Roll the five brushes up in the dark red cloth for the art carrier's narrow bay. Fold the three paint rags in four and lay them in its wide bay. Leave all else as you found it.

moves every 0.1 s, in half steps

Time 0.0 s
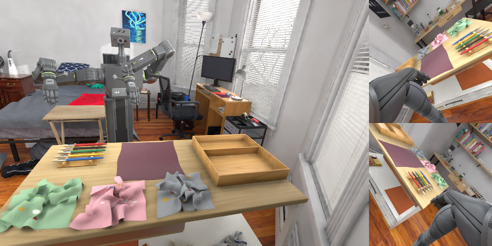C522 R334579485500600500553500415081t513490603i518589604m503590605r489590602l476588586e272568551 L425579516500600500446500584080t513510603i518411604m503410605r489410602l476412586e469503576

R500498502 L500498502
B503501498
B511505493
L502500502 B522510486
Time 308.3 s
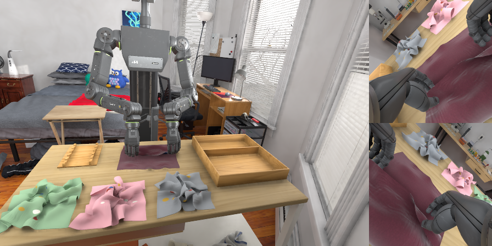C522 R452618438494597525525526407026t513522605i518560606m502561606r488561603l475562593e387564493 L491617448493596526475473593024t513478604i518441605m504441605r488439603l476437592e513566531

R505498483489500498500t499487499i500508499m501507499r501505499l502505499 L505498481489500496500t499513500i499492500m500492500r501495499l501495499
R505498481487500496500t500497500i500502500m501501500 L505498481487500496500t500504500i500497500m500497500
R506498479485500495500m500498500 L506498479485500495500t500499500i500501500
R506498477483500495500i500499500 L506498477483500495500m500501500
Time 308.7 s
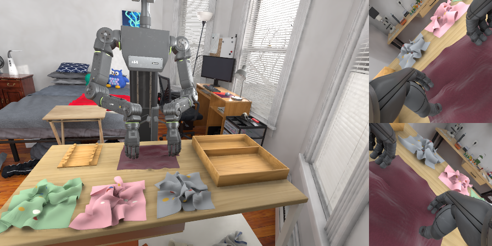C522 R453618434496598518525519405037t513514605i518564605m504564605r489564602l477566592e387564492 L492617444496598519474480595037t513486604i518436605m504436605r489436602l476434592e512566530

R506498477483500495500t500501500i500499500 L506498477483500495500t500499500
R508498476483500497500 L505498475483500497500
R507498474485500497500 L507498472483500497500
R509496472485500497500 L509496470485500497500
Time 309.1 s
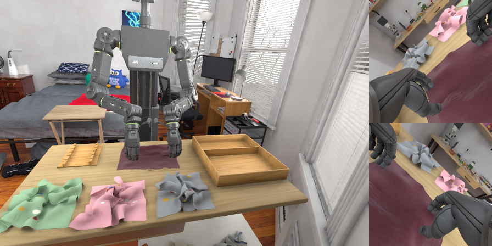C522 R454618430497600510525510404036t513515605i518564605m504564605r489564602l477566592e388564492 L493617440498599510474489596036t513485604i518436605m504436605r489436602l476434592e512566530

R509496470487500496500 L509494470487500496500
R507494470487500496500 L509494470487500496500
R505494475489500498500 L507494474
R505494483491500498500 L504494479491500498500
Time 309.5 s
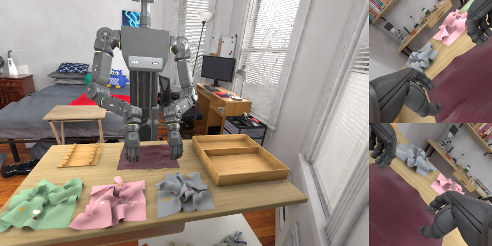C522 R455617424499600503526503403036t513515605i518564605m504564605r489564602l477566592e389563491 L495617434499600504474496596036t513485604i518436605m504436605r489436602l476434592e512565528

R502496489 L502496489
R501498496 L501498496
R500498500
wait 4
L499498504
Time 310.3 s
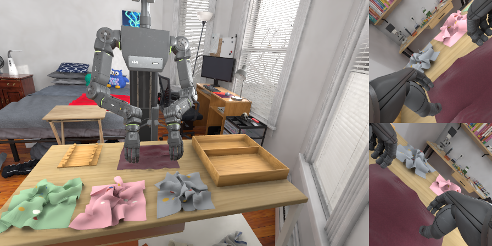C522 R456617423500600501526501403036t513515605i518564605m504564605r489564602l477566592e389563491 L495616433500600502474498597036t513485604i518436605m504436605r489436602l476434592e511565527

R499498504
hold
hold
hold
R501500504500500498500t500503500i500497500m500497500r500497500l500498500 L497498507498500502500t500498500i500502500m500502500r500502500l500503500
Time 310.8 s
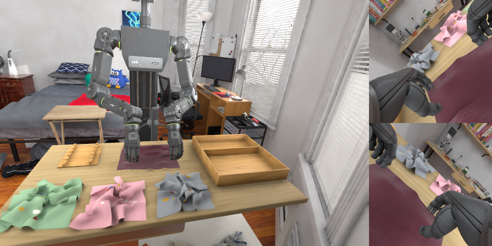C522 R456617424500600501526501403036t513515605i518564605m504564605r489564602l477566592e389563491 L495616433500600502474498597036t513485604i518436605m504436605r489436602l476434592e512565527

R501500508501500496500t500509500i500492500m500492500r500492500l500492500 L494500511499500504500t500492500i500508500m500508500r500508500l500509500
R503502516501500492500t500504499i500497500m500499500r500494500l500494500 L489502518497500507500t500496500i500504500m500504500r500505500l500505500
R502504522502500489500t501517496i500492498m500496499r500494500l500494500 L484504525498500511500t501489498i500505499r500505500l501504500
R503506526504500487500t500503500i500496500m500496500l500498500 L481506530496500513500t500499500i500501500m500502500r500501500l501502500
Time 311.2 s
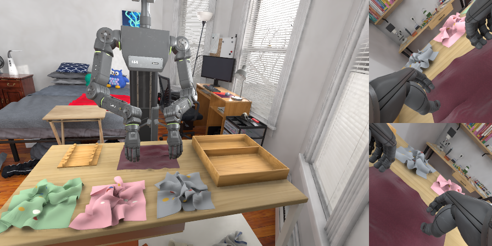C522 R456617425503600502526501403022t513523604i518557605m504560605r489557602l477559592e388564492 L494617435497600501474498597024t513479604i518442605m504441605r489442602l477441592e512566530

R503506526503500485500r500496500l500496500 L480508532497500515500t500498500i500503500m500505500r500504500l500505500
R505508526503500485500t499498502i500498501m500496501 L479508528495500515500t499499501r500504500l500504500
R504508522503500485500t500508498i500496499m500498499 L482508524496500513500i500504500m500504500
R506508519504500487500t502524491i499488496m500494498 L485508517496500513500t500499500i500501500m500501500
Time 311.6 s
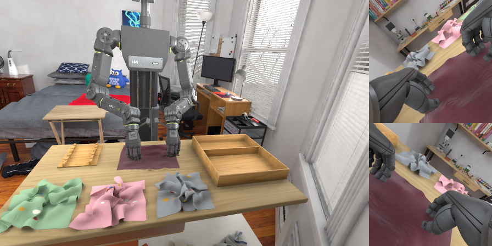C522 R457618429511599504526501403014t513527604i518553605m504554605r489554602l477555592e386565495 L490618440489599499474498597017t513476604i518445605m504446605r489446602l477445592e512568535

R503510516504500489500t500499500i500500501m500499500 L488510512496500513500t502483495i500508498m500505499
R505510513502500491500i500503502 L491510508498500511500t500499500i500501500m500501500
R504512509501500492500 L493512507498500509500t500493498i500503499m500502499
R503510507i500502500 L495510505t499507502i500497501m500498500
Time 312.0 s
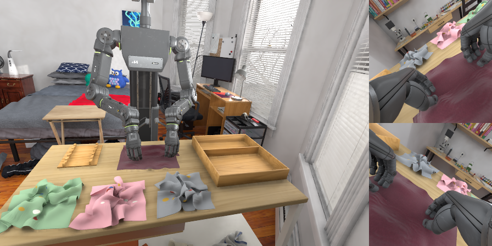C522 R458620431517598506526501403012t513528604i517552606m504553605r489553602l477555592e385566497 L488620441482598497474498597007t513469603i518449604m504449605r489447602l477445592e512568537

R501510504 L496510503m500499501
Li500498501
hold
hold
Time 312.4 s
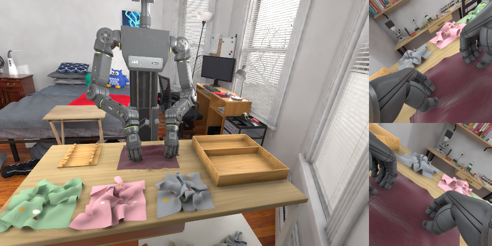C522 R458622432518598506526501403014t513526604i517553605m504553605r489553602l477555592e385566498 L488621441481598497474498597013t513473604i518447605m504448605r489447602l477445592e512568537

hold
R498500502 L500500502498500498500
R498502502496500499500 L499502504493500497500
R499504504491500498500 L499504504489500498500
R499504504489500496500 L499502504487500496500
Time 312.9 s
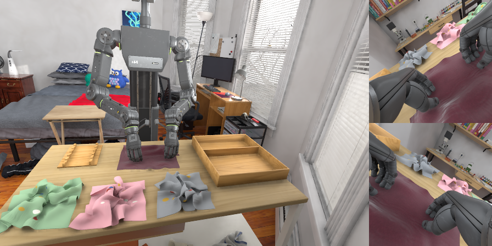C522 R458622432519598504526499403014t513526604i517553605m504552605r489553602l477555592e385567498 L488621441482598494474501597013t513474604i518447605m504448605r489447602l477445592e511569538

R499504504489502498500m499500501 L499504504489500498500t500501501m500499500
Rr501500500
Lm499499500
R500504500500500500500
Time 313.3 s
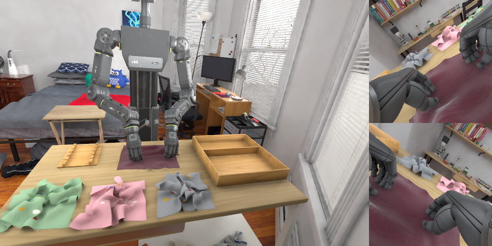C522 R458622432520598499525494403013t513526604i517553605m503552605r490553602l477555592e385567500 L488621442483598490474506597013t512473605i518447605m503447605r489447602l477445592e511569540

hold
Rt500499501
Rm500501501 Lm501500500
hold
Rt500497500i500502500m501504500r499502500l500502500 Lt501504500i500498500m500498500r500498500l500498500
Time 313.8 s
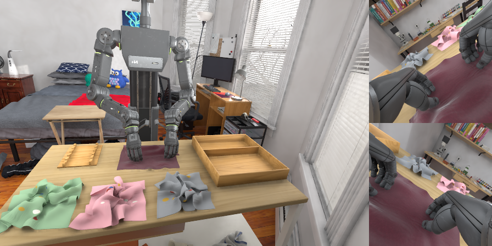C522 R458622432520598499525494403013t513526605i517553605m503552606r490553602l477555592e385567500 L488621442483598490474506597013t512473605i518447605m504447605r489447602l477445592e511569540

R498504502502500500500t500490500i500508500m501511500r499508500l500508500 L500504502502500500500t501511500i500492500m500492500r500492500l500492500
R497504505504500501500t500482500i500513500m501518499r500513500l500512500 L499504504504500501500t501519499i500487500m500487500r500487500l500488500
R497504507506500501500t500474499i500516500m501523498r500512500l500516500 L497504507506500501500t500522499i500488500m500488500l500488500
R496504511506500501500t500470498i500516500m500520499r500515500l501513499 L498504511509500502500t500521499m500491500r500492500
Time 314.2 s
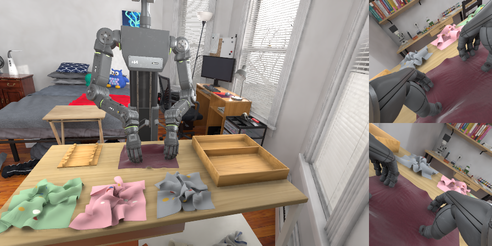C522 R458622432519598502525497403047t514511604i517568606m504573604r489567602l477571592e384567500 L488622442483598492474503597040t514488604i518434605m503436605r489434602l477432592e511569540

R496504511504500501500t500473497m499508500r500511500l501507499 L498502511t499516499m500493500
R496504511t499481497m499500501 L498502511m500494500
R498504509t499498500i500501500m500499501r500504500l499502500 L498504511t500494501i500503500m500501501r500504500l500504500
R498504509t500518503i500494500m500496501r500498500l499498500 L498504509t501476500i500510499m500507500r500507500l500506500
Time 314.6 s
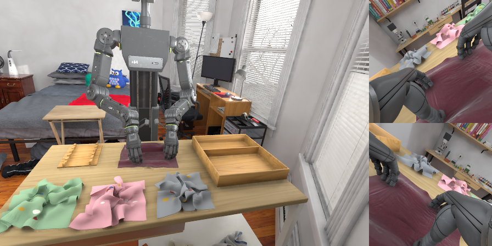C522 R458622434519598503525498403073t513492603i517575606m504579605r490575602l477576591e384567500 L487622443482598494475501597049t513495604i518435605m504432605r489433602l477433592e511569540

R498504511t501534501i500487499m500492500 L498506511t502461494i499517497m500512499
R498506513t502543495i500481498m500488499r500497500l500498500 L496506511t503461488i499519495m500512497r500504500l500503500
R498506511m500489499r500496500l500497500 L498504511t502476491i500514496m500512498r500508500l500507500
R498506509t501518495i500489498m500488499r500491500l500492500 L498504509t498524505i501484503m500491502r500495500l500494500
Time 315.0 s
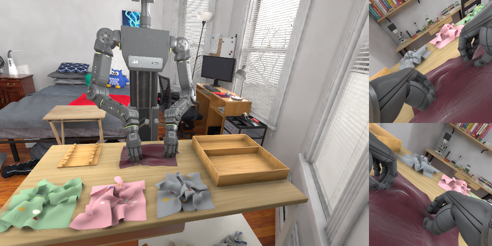C522 R458622435519598503525498403016t514534600i517556604m504569604r490571602l477571592e383568501 L487622444482598494475502597000t515459597i517451602m504446603r489440602l476440592e511569541

R498504511t500501500i500494499m500489500r500486500l500487500 L499504508t497531509i501481504r500492500
R496504513t499493503i500497500m500491500r500486500l500487500 L499506506t498527506r500489501
R496506513t499492503i500500501r499489500l500491500 Li500494500m500492501r500492501
R496506511t499493503m500497501r499492500l500494500 Lt500505500m499493501r501495500
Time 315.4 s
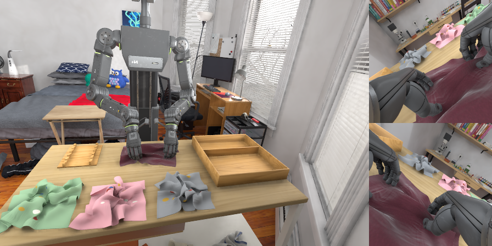C522 R457622436519598502526497403014t514529602i517553604m504559604r490556602l476557592e383568502 L487622445482598494474502597041t513487604i518433605m504435604r490431602l477431592e511569542

Rt499495502i500501501 L500504502t500504500l500499500
R497506507t499496501i500501501 Lm499494501r500497500
Rr500497501l501498500 Lr500499500
Rm499499501 L500504502m500494502r499502500
